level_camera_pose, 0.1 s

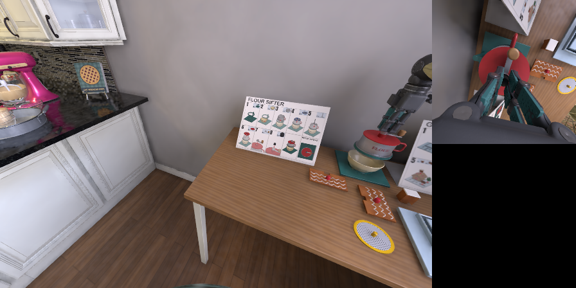R 727 335 590, 0 100 0, -42 0 -91, 13. Base. Camera 1397, 0 58 81, 100 0 0
R682584398500600500458500409013 B500500500

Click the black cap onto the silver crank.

R682584398500600500458500409000
